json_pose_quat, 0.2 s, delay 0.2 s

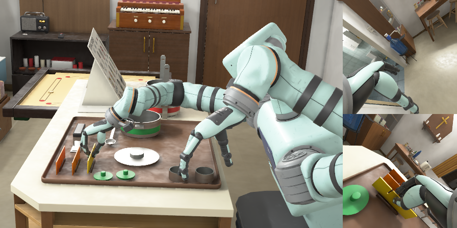R 665 -101 48, 12 0 -99, 99 0 12, 0, tips 13 34 103, 20 44 105, 5 44 104. L 387 430 267, 0 0 -100, -87 -50 0, 81, tips 13 10 103, 18 -89 104, 3 -90 105. Base. Camera 480 1230 640, -3 -94 -33, -100 2 5
{"right": {"position": [0.665, -0.101, 0.048], "rotation": [0.043, 0.706, 0.705, 0.044], "gripper": 0.000, "thumb": [0.013, 0.034, 0.103], "index": [0.020, 0.044, 0.105], "middle": [0.005, 0.044, 0.104]}, "left": {"position": [0.387, 0.430, 0.267], "rotation": [0.002, -0.866, 0.499, 0.000], "gripper": 0.081, "thumb": [0.013, 0.010, 0.103], "index": [0.018, -0.089, 0.104], "middle": [0.003, -0.090, 0.105]}, "base": [0.000, 0.000, 0.000]}

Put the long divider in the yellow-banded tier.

{"right": {"position": [0.647, -0.145, 0.102], "rotation": [0.043, 0.703, 0.708, 0.043], "thumb": [0.016, 0.056, 0.093], "index": [0.016, 0.032, 0.100], "middle": [0.004, 0.032, 0.098]}, "left": {"position": [0.386, 0.430, 0.267]}}
